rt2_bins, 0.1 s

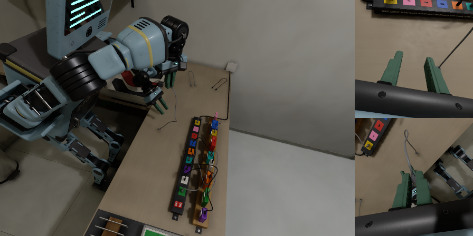R 507 21 363, -2 1 -100, -62 -78 1, 9. L 461 124 104, 69 -18 -70, -23 -97 1, 37. Base. Camera 636 -518 767, -10 67 -73, 97 24 9

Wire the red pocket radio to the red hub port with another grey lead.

0 128 128 132 128 128 128 254 128 123 125 126 122 126 169 128 128 128
